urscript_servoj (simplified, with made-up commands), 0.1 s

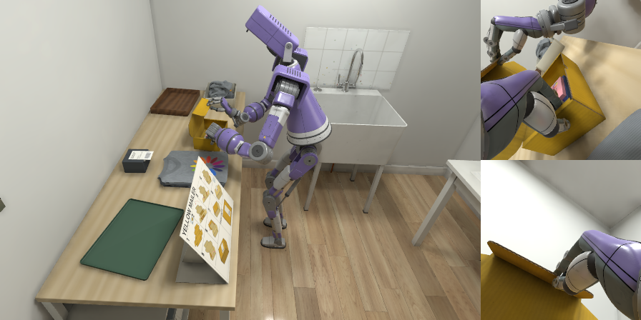R joints 32 27 -58 103 -110 -59 120, 484 -34 1021, 99 16 -4, 4 1 100, 0, tips 15 38 124, 20 51 125, 4 51 125, -13 51 122. L joints 34 43 -30 106 81 -54 -70, 432 112 867, 31 -21 -93, -3 97 -24, 5, tips 15 -34 124, 21 -53 125, 5 -55 125, -12 -58 122. Torso joints 478. Base. Camera 63 1488 1796, 12 -79 -60, -99 -16 3
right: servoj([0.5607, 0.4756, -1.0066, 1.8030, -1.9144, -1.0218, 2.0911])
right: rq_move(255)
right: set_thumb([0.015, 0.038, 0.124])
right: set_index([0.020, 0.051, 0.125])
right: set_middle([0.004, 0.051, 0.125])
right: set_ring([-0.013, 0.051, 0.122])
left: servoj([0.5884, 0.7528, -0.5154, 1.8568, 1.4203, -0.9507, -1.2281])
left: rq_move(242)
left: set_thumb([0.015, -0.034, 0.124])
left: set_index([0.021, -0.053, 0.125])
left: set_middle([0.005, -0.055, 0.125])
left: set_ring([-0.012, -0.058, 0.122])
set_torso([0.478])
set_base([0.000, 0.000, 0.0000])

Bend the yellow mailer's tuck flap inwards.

right: servoj([0.6026, 0.4432, -1.0514, 1.6423, -2.0479, -1.1441, 2.2475])
right: rq_move(254)
right: set_thumb([0.017, 0.057, 0.117])
right: set_index([0.020, 0.040, 0.120])
right: set_middle([0.005, 0.046, 0.122])
right: set_ring([-0.012, 0.043, 0.119])
left: servoj([0.5877, 0.7523, -0.5140, 1.8562, 1.4217, -0.9484, -1.2287])
left: rq_move(255)
left: set_thumb([0.017, -0.054, 0.117])
left: set_index([0.020, -0.043, 0.120])
left: set_middle([0.005, -0.048, 0.122])
left: set_ring([-0.012, -0.054, 0.120])
set_base([0.000, 0.000, 0.0001])
